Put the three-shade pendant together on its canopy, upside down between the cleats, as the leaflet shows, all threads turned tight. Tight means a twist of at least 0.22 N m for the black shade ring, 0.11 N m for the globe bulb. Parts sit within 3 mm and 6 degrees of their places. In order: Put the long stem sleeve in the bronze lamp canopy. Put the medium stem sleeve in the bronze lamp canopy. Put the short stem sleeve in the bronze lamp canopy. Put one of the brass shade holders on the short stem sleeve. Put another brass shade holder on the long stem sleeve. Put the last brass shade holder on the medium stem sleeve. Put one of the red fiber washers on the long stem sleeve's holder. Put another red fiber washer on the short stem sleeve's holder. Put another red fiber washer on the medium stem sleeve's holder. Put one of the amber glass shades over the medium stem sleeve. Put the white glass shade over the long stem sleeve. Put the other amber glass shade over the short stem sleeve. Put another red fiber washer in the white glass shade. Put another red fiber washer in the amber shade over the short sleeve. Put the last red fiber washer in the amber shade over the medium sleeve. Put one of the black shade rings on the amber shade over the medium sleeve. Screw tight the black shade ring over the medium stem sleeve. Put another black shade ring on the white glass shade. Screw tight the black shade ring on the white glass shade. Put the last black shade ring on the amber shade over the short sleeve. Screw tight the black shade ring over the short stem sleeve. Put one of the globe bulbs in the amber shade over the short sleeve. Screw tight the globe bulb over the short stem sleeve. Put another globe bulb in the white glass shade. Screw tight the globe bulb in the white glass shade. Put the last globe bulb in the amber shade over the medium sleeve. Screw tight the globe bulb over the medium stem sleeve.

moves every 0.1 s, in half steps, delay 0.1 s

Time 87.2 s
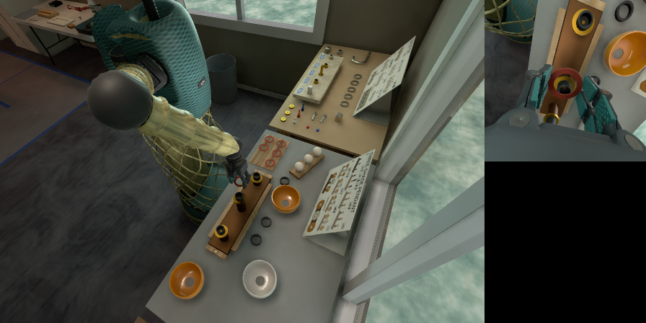C552 R473730395501600501587500452054e431571345

R495542469e502534482
R499526492
R498508498498500500500
hold
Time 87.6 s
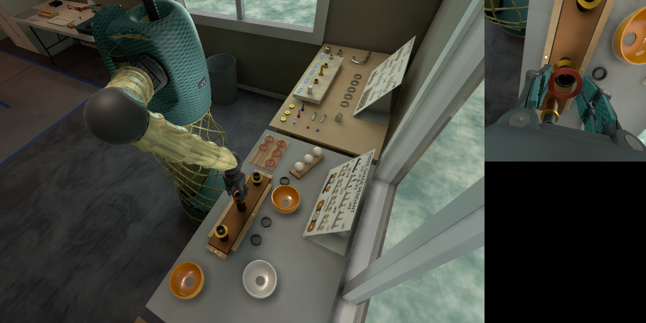C552 R471738386500600500587500452054e429576342

hold
hold
R502500500
hold
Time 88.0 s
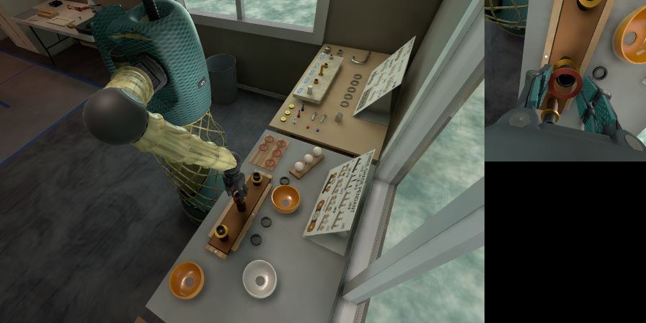C552 R470738386500600500587500452054e429576341

R504500502
hold
hold
hold
